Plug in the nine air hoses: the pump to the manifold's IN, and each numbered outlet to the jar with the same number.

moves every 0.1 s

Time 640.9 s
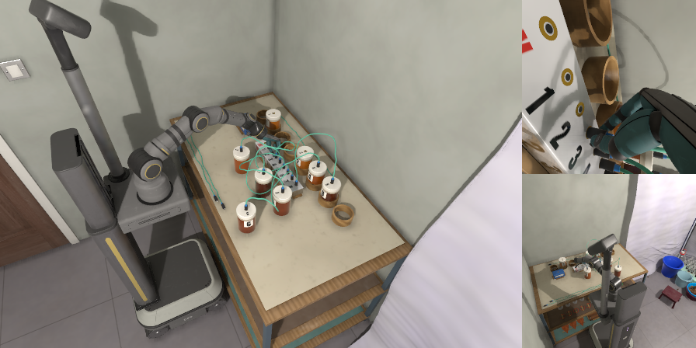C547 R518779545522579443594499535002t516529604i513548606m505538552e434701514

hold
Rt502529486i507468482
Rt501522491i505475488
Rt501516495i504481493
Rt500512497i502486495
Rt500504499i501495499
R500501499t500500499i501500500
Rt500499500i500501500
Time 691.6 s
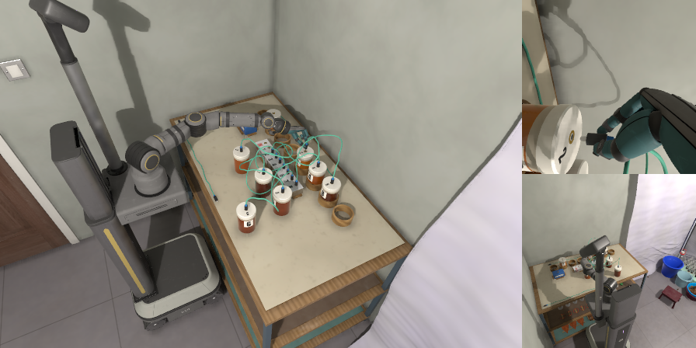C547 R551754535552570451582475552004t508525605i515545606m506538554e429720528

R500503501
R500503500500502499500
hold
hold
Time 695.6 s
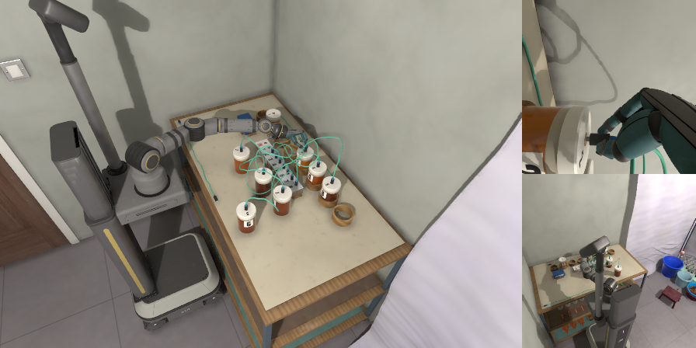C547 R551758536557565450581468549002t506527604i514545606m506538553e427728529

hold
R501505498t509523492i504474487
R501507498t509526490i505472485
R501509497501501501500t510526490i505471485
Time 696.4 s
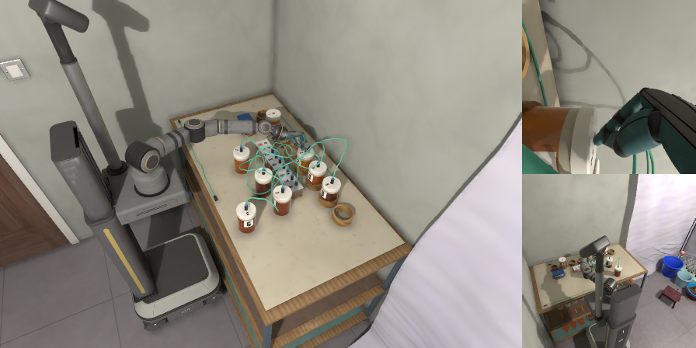C547 R551761535556566450581468548000t509542600i517527598m506538553e427729529

Rt506511496i501495498
Rt506510496i501496498
Rt505511496i501495497
Rt506513494i502491494
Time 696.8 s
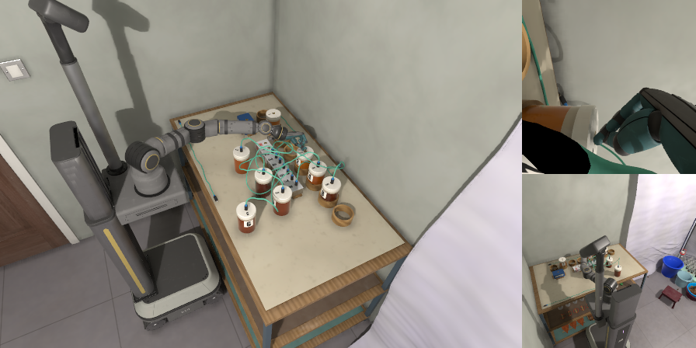C547 R551761535556566450581468548000t509543600i517529600m506538553e427729529

Rt506513494
Rt506512495
Rt505504499i500498499m500501498
Rt504496503i499507503
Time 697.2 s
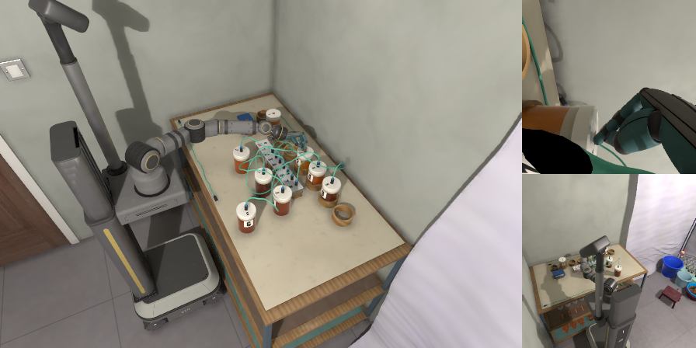C547 R551761535556566450581468548000t508543600i516530600m506538552e427729529

Rt504492503i499511504m499500500
Rt504493503m500499504
Rt504495502i500505502m500498505
Ri501505502m500499504
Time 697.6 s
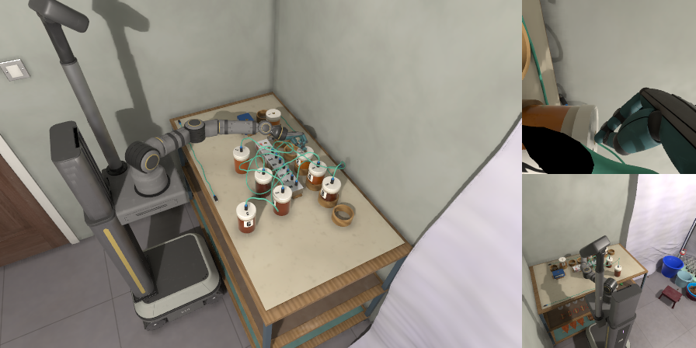C547 R551761535556566450581468548000t508540601i516531600m505537555e427729529

R501500500t504494503i501507504m500499503
R501495500t503487503i499516505m500500504
R500488502500500502500t503481503i499525506m500500505
R499480503498500504500t503481502i499526504m500500505
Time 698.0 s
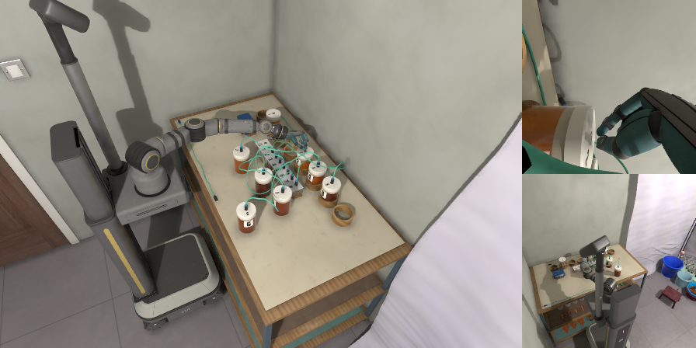C547 R551759536555567449582469548001t510528604i516548605m505537560e427728529

R497471502500497507500i498517502
R495463499504494509500
R493455496509490511500t501498500i498502500
R490451495511488513500
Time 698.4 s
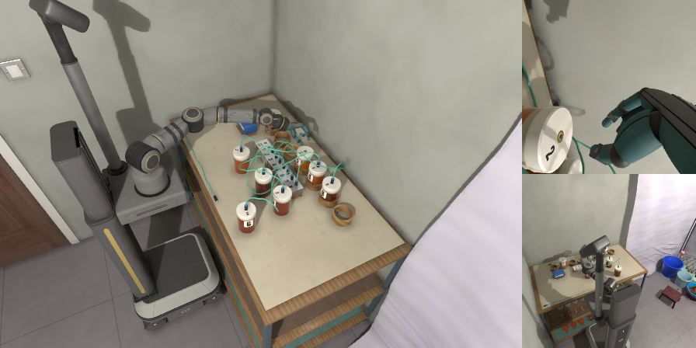C547 R549746536551575457581475553015t511520604i514559606m505536562e427715529

R490450495511488513500t501500500
R491451495510488513500
R493458495509490511500t501501500i499499500
R494464495507492510500
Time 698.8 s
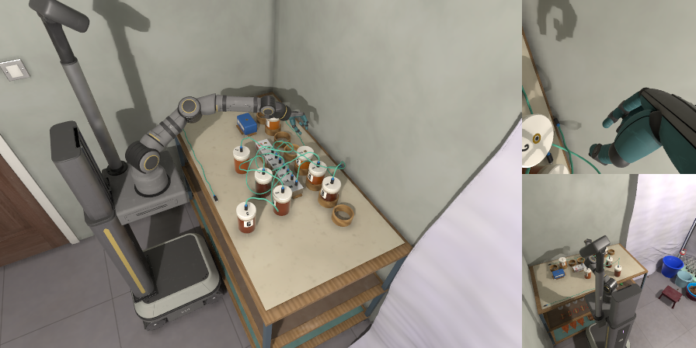C547 R545731535544586473576480561015t512520604i513558605m505536562e428696522

R496475497505494507500
R497483498503496505500
R499492499502498503500
R499495498
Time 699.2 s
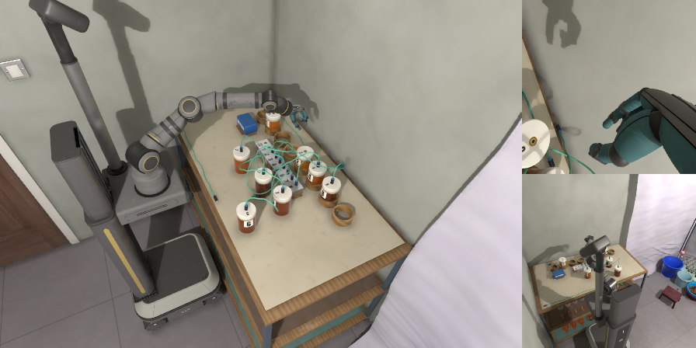C547 R544725535540589478575482564014t512521604i513558605m505536562e430693518

R500498499
R500499499
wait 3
Ri500501500
Rt500495501i499506501
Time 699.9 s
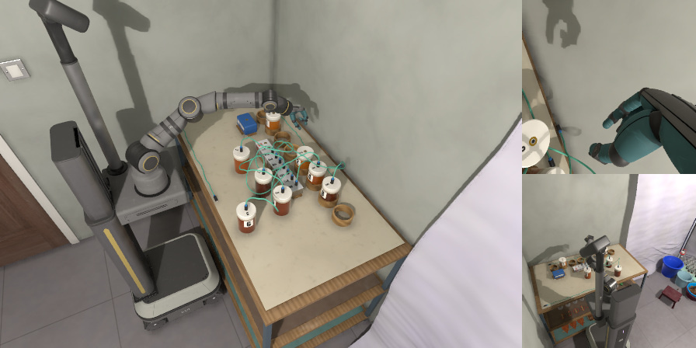C547 R544725535540589478575482564015t512521604i513558605m505536562e430693517

Rt500485502i499517502
Rt501475500i500525499
Rt501474498i501524497
Rt501481497
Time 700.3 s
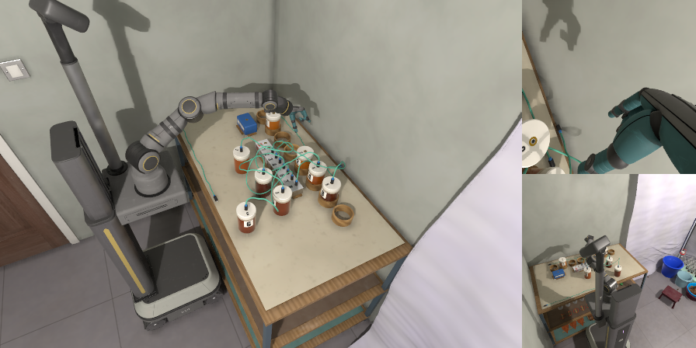C547 R544725535540589478575482564051t513496605i513582606m505536562e430693517

hold
Rt500496499
Ri500503499
B500498500
B500490500
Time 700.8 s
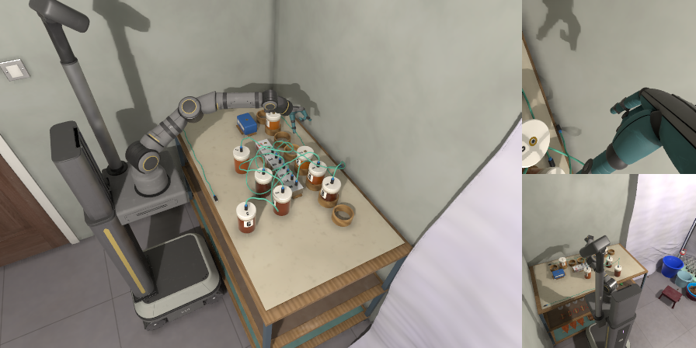C547 R544725535540589478575482564060t513490603i513588604m505536562e430693517

B500475500
B500459500
B500447500
B499439500
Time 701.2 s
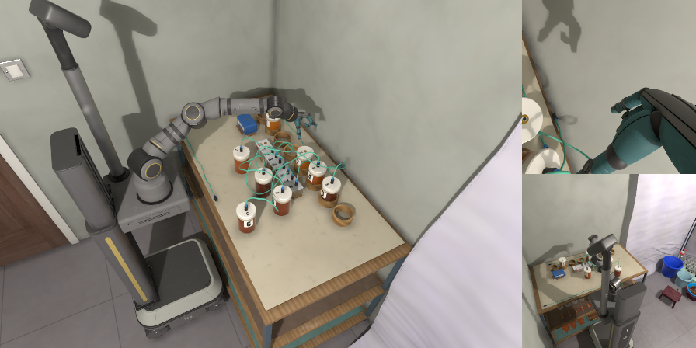C547 R550725522540589478575482564060t513490603i513588604m505536562e436693505

B499436500
B500438499
B500445499
B500456500
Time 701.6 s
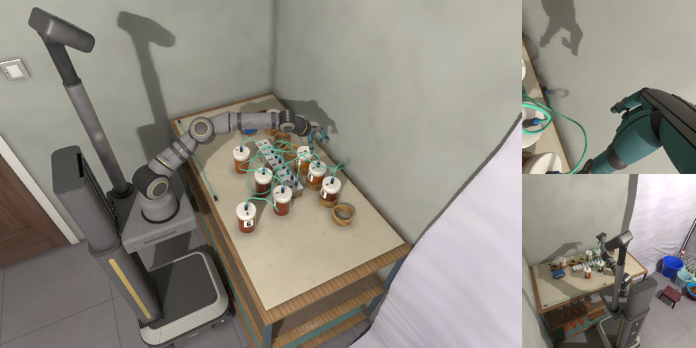C547 R561725499540589478575482564060t513490603i513588604m505536562e446693483

B500470500
B500486500
hold
hold
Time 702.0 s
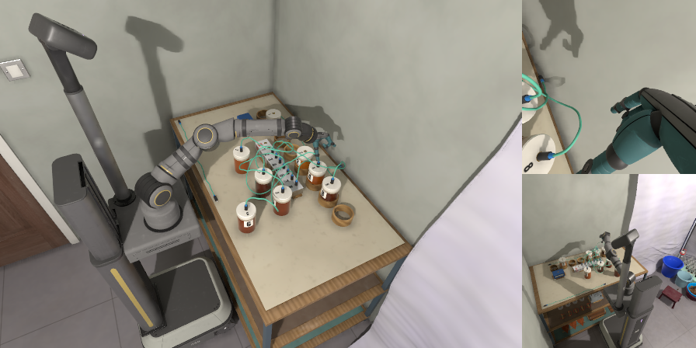C547 R564725492540589478575482564060t513490603i513588604m505536562e450693476

hold
hold
R499501500501499501500t500502501i500497501
R498503502502497501500t500508501i500492500
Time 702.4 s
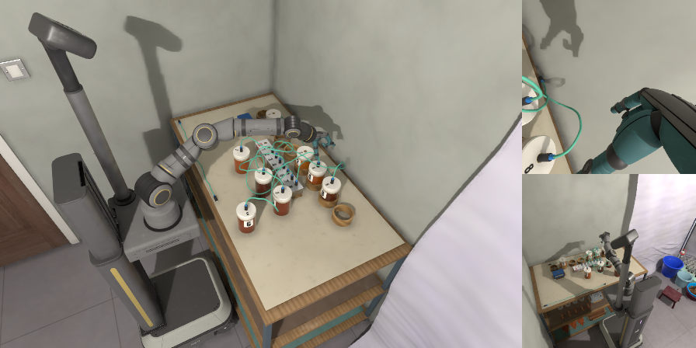C547 R564725493540589478575482564060t513490603i513588604m505536562e450693476

R497507503504495502500t500510498i500488495
R496509504505493503500t500512494i500488491
R495511506506492504500i500489487
R494511507507491504500i500490491
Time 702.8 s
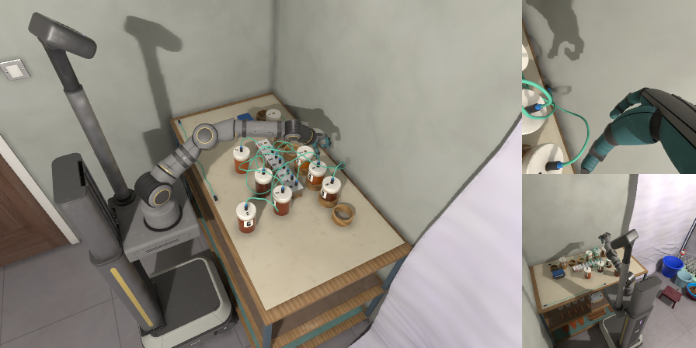C547 R562728495538591486571481568035t516507603i513572597m505536562e450692474

R494512507507490504500t497498492i501490495
R494513507507490504500i501491498
R494512507507490505500t499499487i501494499
R494512507507490505500t499506492i500495500
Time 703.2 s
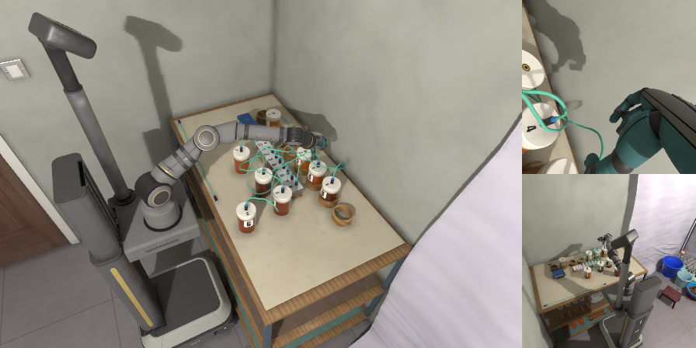C547 R560733498535594498563479575030t513506596i514561591m505536562e451691472

R494512507507490505500t500511495i500495500
R494513507507490505500t500511497
R494513507506490506500t501508499
R494513507506490506500t501505500
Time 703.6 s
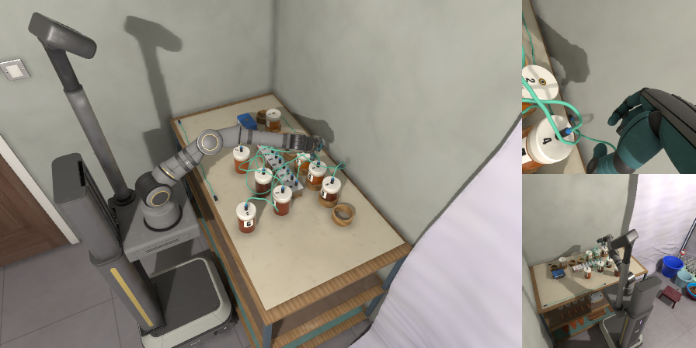C547 R558737501528595509555476580016t513518591i514556591m505536562e454693469

R495511506505491505500t500500499i501496498m500500499
R496509505505493504500t500499500i500499500m499500500
R497507504503495503500t500503500m500500501
R498505503503496503500i500502501m500500501
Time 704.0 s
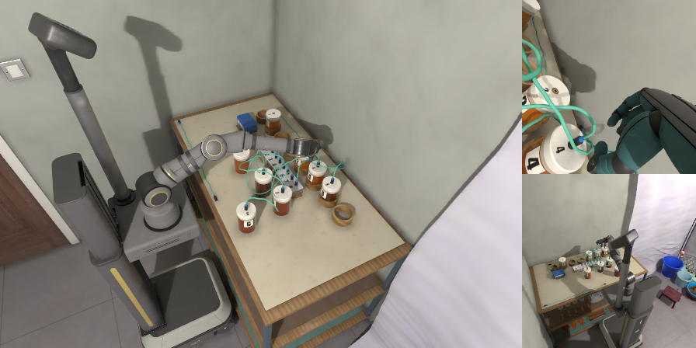C547 R556741503522596516549474583014t514519591i515555591m505536562e458696466

Rt500502500i500499500
Rt501506498i501494498m500500498
Rt501501499i500501500m500500499
Rt501501500i500502501
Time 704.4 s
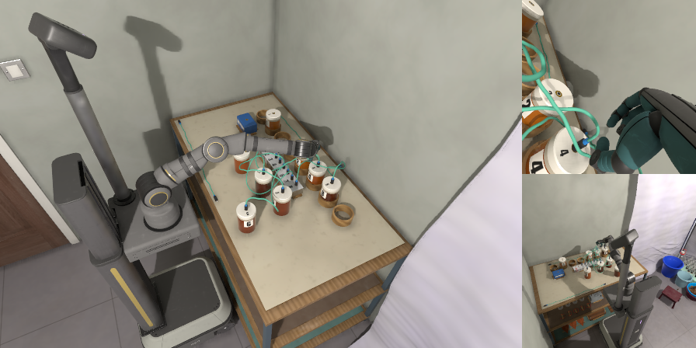C547 R555741504520596518548474584008t514524590i515552590m505536561e459697465

Rm500500501
R500500499t500498501i500502501
R499505497
R498511496
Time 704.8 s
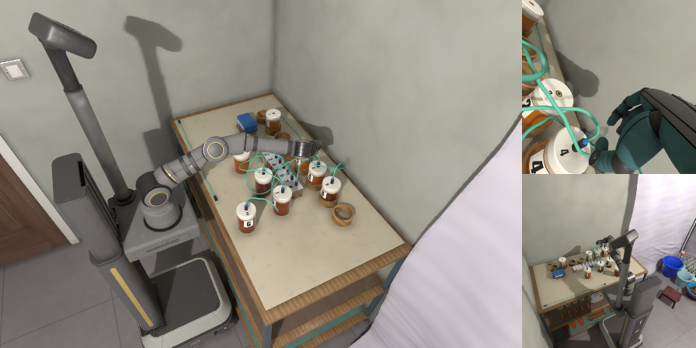C547 R555742504520596518548474584011t515522591i515556592m505536562e459697465

R497515495
R498515495
R498511496
R499507497
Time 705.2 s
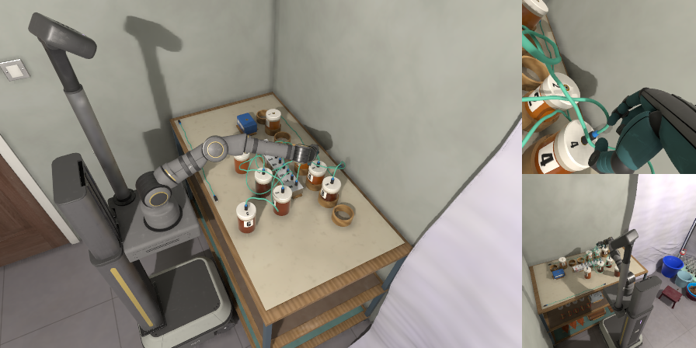C547 R555747502520596519548474584012t515522591i515556592m505536562e458697466

hold
hold
hold
hold
R502508504t500502499i500498499
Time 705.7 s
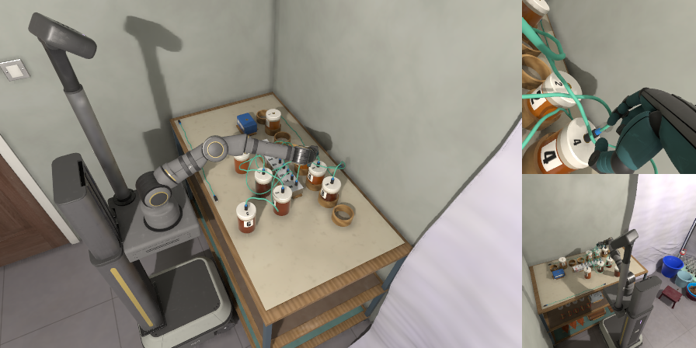C547 R554748502520596518548474584012t515522591i515556592m505536562e458697466

R504516509499500499500t500504498i500496498m500500498
R504519510t500501499i500498499m500501500
R503516507t500503499i500497499m500500499
R502511505t500500501i500501501m500500501
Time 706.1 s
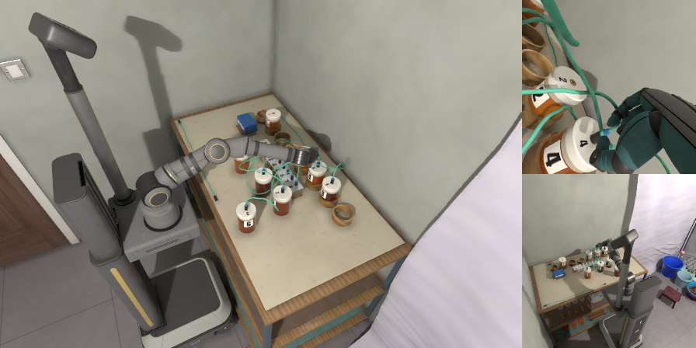C547 R556753505521596517547474584008t515524590i515554591m505537562e459701466

R503510504
R503508503t500499501i500502501
R502507502i499502501
hold
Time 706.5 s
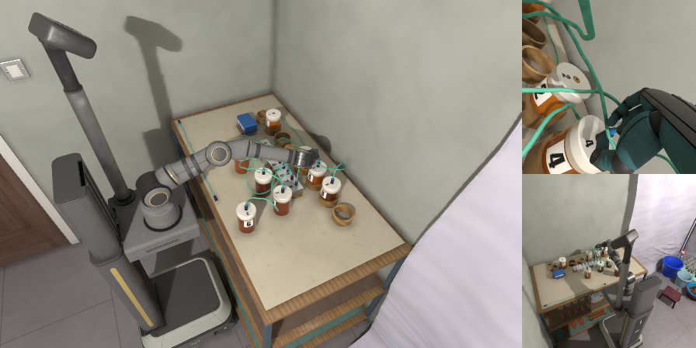C547 R556756506521596518548474584009t515524591i515555592m505536562e460704466

R500502501
R500501500
Rt500503500i500497500
Rt500505500i501494500
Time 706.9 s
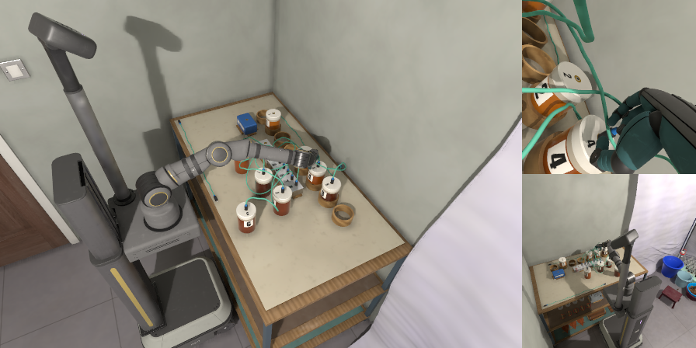C547 R556757506521596518547474584009t515524591i514556592m505536562e460704466

R501500500i501494499
Ri501494499
Ri501494500
hold
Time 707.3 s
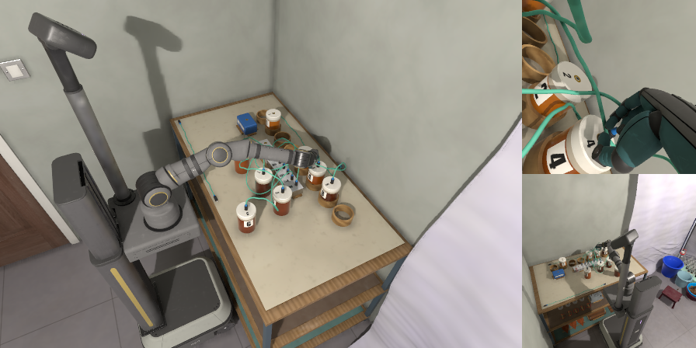C547 R557757506521596518547474584001t515529591i515549592m505536562e461704466

Rt500501500i501495500
Rt500503500i501494499
Rt500504500
Rt500504500i500495499
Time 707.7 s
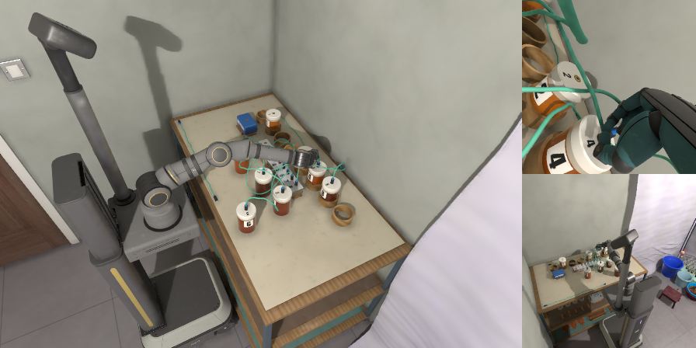C547 R557757506521596518548474584000t515531591i517543592m505536562e461704466

Rt500504500i500496499
Rt500505499
Rt500505499
Rt500506499
hold
Rt501506499
Rt501505498i501498498
Rt501505497i501496497
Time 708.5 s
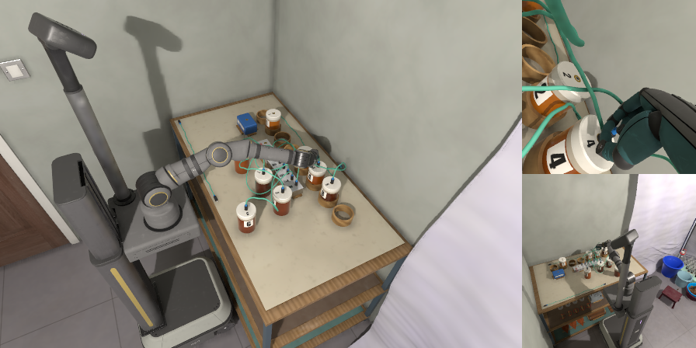C547 R557757506521596518548474584000t514535592i516543593m505536562e461704466

Rt502507495i502493495m500500498
Rt502508495i502491494m500500497
Rt502508495
Rm500500497
Rm500500497
hold
Rm500500497
hold
Rm500500498
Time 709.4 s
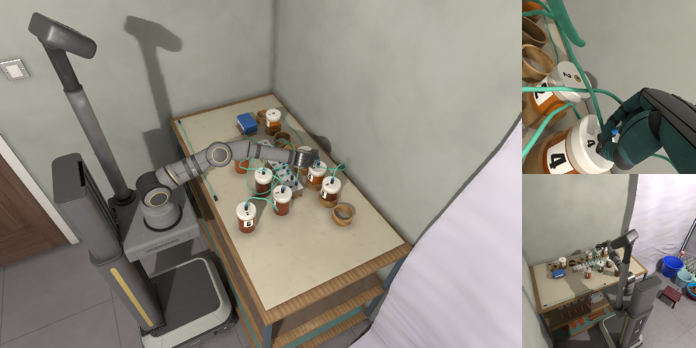C547 R557757506521596518548474584000t514535591i516542592m506537555e461704466

Rm500500498
Rm500500498
Rm500501498
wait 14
R499499499
R498499498501499501500t501505496i501495496m500500501
Rt501498498i500503498m500500502
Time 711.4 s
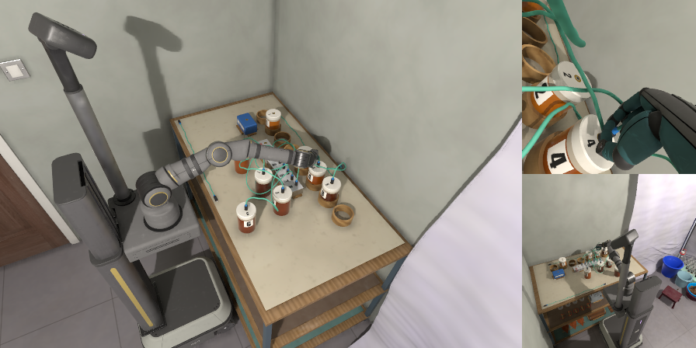C547 R556757506521596518547474584000t514535591i516542592m506538553e460704466

R499500499t501492499i499509499m500499505
R500502499t501492500i499511500m500499508
R500505499i499510501
R500506500i499507500
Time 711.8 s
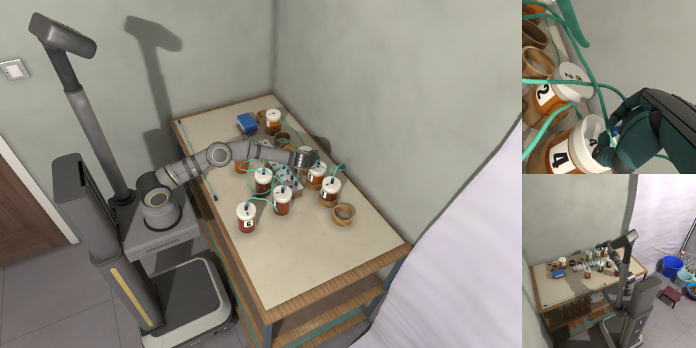C547 R556757506520596519547474584004t515528590i515552591m506536560e461704466

R500506500i499505500m500500502
hold
Ri500501501
hold
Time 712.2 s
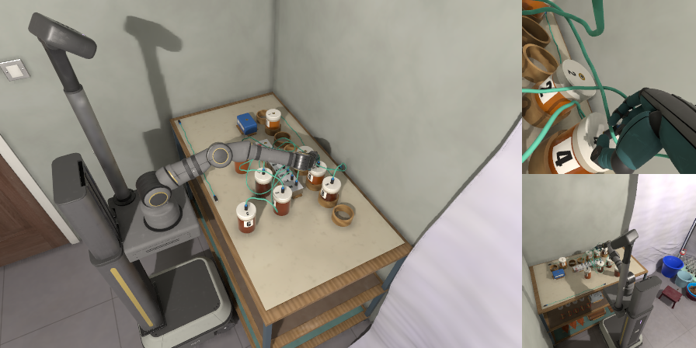C547 R556759506520596519547474584008t515526591i514556591m506536562e461705466

Ri500499501
Ri500498500
Ri500498500
Ri500498500
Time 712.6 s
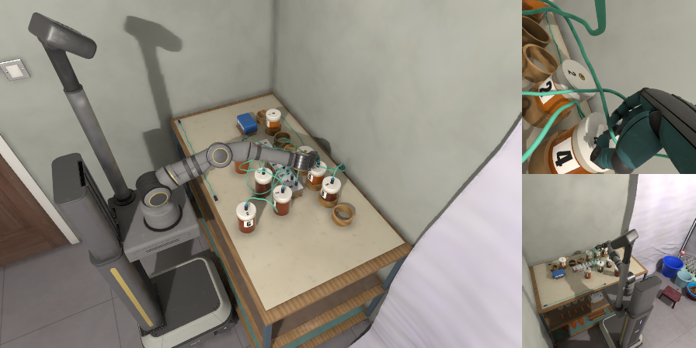C547 R556759506520596519547474584007t515526591i514555592m506536562e461705466

Ri500498500
hold
hold
Rt499499500
R500497500505500497500i500500499
